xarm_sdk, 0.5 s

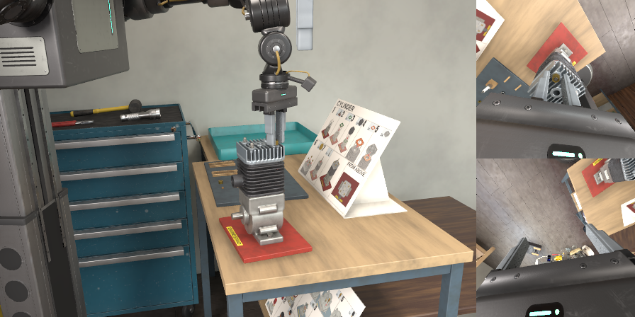R 585 -294 497, 0 0 -100, 0 100 0, 110. L 529 22 264, 0 0 -100, -61 -80 0, 23. Base. Camera 567 -980 518, -12 95 -29, 99 12 -4
right.set_servo_cartesian([585.1, -293.5, 497.4, 180.0, 0.0, 180.0])
right.set_gripper_position(850)
left.set_servo_cartesian([529.1, 21.8, 264.5, 179.9, -0.1, -37.3])
left.set_gripper_position(179)
base.move(0.0, 0.0, 0.0)

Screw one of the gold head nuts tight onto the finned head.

right.set_servo_cartesian([585.1, -293.7, 497.4, 180.0, 0.0, 180.0])
left.set_servo_cartesian([529.1, 20.6, 264.1, 180.2, 0.0, 25.1])
base.move(0.2, 0.0, 0.0)
